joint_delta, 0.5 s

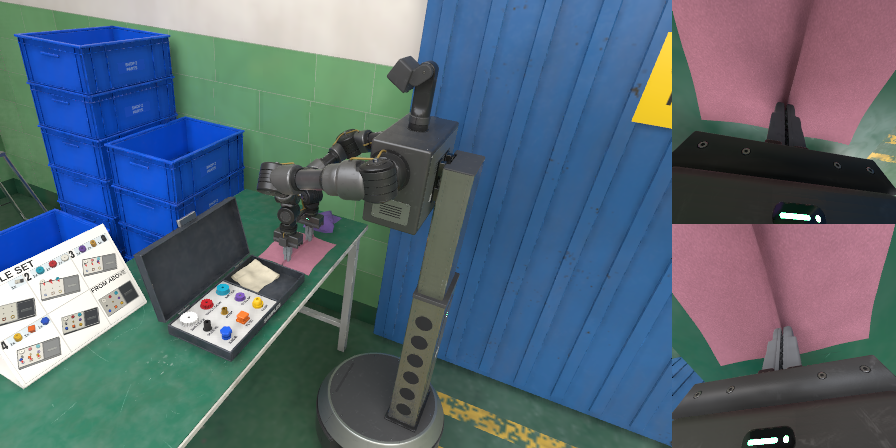R joints 68 17 -107 83 -64 -17 65, 478 -143 816, 0 0 -100, 100 0 0, 2. L joints 76 -3 -125 74 -54 -5 -101, 477 36 815, 0 0 -100, -100 0 0, 2. Torso joints 863. Base. Camera -281 1333 1845, 34 -80 -50, -90 -44 8

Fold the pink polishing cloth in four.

R539517526567445511550498 L549519529570464505537498 B500500500
